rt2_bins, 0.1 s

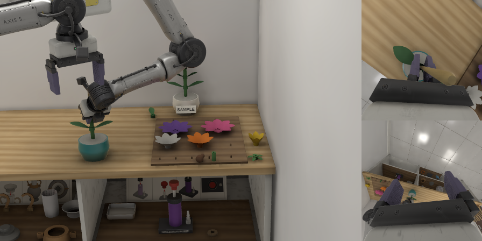R 505 -139 493, 0 0 -100, 0 -100 0, 94. L -80 110 150, -71 2 -71, 3 100 0, 13. Base. Camera 1715 -580 927, -80 46 -39, 52 86 -3

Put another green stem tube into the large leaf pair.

0 128 128 128 128 128 128 0 128 128 128 128 128 128 159 128 128 128
